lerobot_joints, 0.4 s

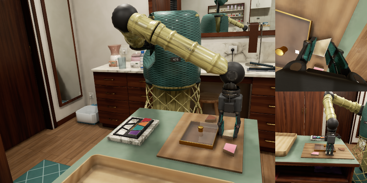R joints 106 6 59 88 -71 -61 -84, 736 178 33, 0 0 -100, 40 92 0, 40. Torso joints 605. Base. Camera 1571 -104 464, -95 -8 -29, -6 100 -7
{"j1.pos": 106.1, "j2.pos": 6.3, "j3.pos": 58.6, "j4.pos": 88.4, "j5.pos": -70.6, "j6.pos": -61.0, "j7.pos": -84.0, "grip.pos": 35, "t1.pos": 604.7, "forward.pos": 0.0, "left.pos": 0.0, "turn_left.pos": 0.0}

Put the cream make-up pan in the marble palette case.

{"j1.pos": 106.3, "j2.pos": 6.4, "j3.pos": 58.7, "j4.pos": 88.5, "j5.pos": -70.5, "j6.pos": -61.1, "j7.pos": -84.0, "grip.pos": 20, "t1.pos": 604.7, "forward.pos": 0.1, "left.pos": 0.0, "turn_left.pos": 0.0}
